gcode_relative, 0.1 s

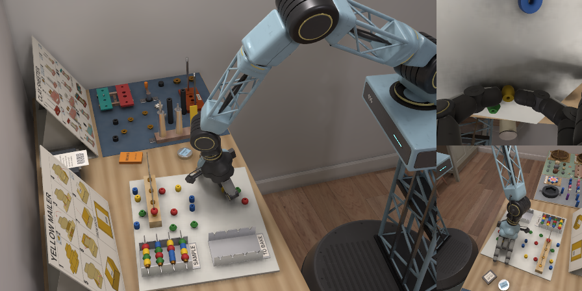R 622 -6 18, -24 -15 -96, 34 -94 6, 15, tips 0 -22 158, 30 117 164, 0 16 159, -30 117 164. Camera 841 1237 1228, -12 -76 -63, -99 16 0

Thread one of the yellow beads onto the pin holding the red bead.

G91 G1 X1.8 Y0.9 Z10.9 A0.0 B0.0 C0.0 S0.1
M100 (index) 0.0 -1.9 1.4
M100 (ring) 0.0 -2.0 1.4
